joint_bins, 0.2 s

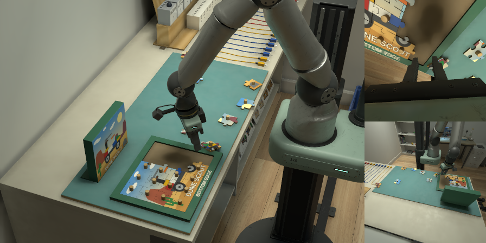R joints 46 25 -21 128 13 40 -22, 184 -315 78, -9 17 -98, -82 -57 -2, 28. Torso joints 515. Camera 1342 67 1115, -74 -27 -62, -34 94 -1

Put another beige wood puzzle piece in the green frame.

154 117 132 146 154 117 111 66 128
